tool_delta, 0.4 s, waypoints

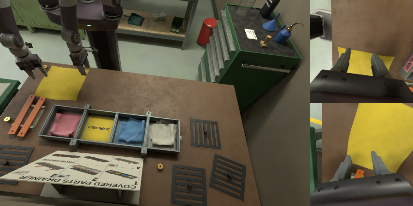R -596 716 600, 0 100 -1, 92 0 38, 51. L -354 707 653, 0 100 0, -8 0 -100, 55. Base. Camera 812, 7 85 53, 100 -8 0

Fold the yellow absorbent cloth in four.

R519504512500500450503 L468511516500500500500 B500500500
